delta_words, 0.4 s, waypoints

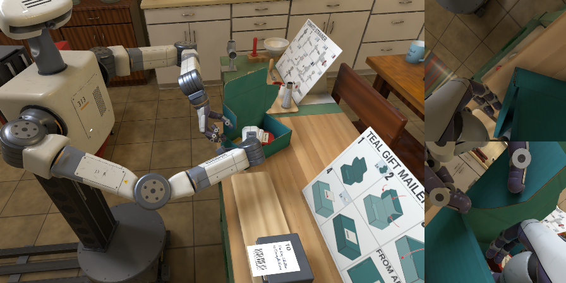R 116 719 790, 13 89 44, 5 -45 89, 15, tips 15 33 124, 24 63 125, 6 63 125, -10 40 66, -22 39 60. L 28 636 770, 86 49 -14, 51 -84 18, 38, tips 13 -21 124, 24 -75 125, 6 -74 125, -10 -40 66, -21 -39 60. Base. Camera 763, -2 66 75, 100 4 0

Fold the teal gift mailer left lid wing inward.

R down 12 near 2 tipleft 1 open 22t504478502i500500500m500500500r500500499l500500500 L left 2 up 2 away 4 tipaway 1 tipright 1 open 5t501505501r500500500l500500500 B500500500
